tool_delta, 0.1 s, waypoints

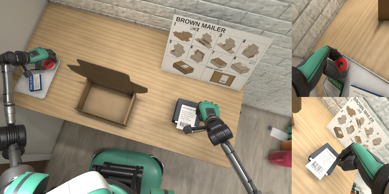R 230 881 155, 0 100 0, 2 0 100, 0, tips 14 42 123, 22 52 125, 4 49 125, -13 50 122, -27 53 109. L -498 995 437, 0 100 -1, -72 -1 -70, 46, tips 15 -14 124, 21 -74 126, 4 -76 125, -13 -83 122, -28 -71 109. Base. Camera 1874, 0 97 25, 100 0 0

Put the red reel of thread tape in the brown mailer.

R500500500500500500500t501502500i500497499m500500500r500501500 L505501469500500500486t501485498i500511498m500504499r500500500l500500500 B500500500
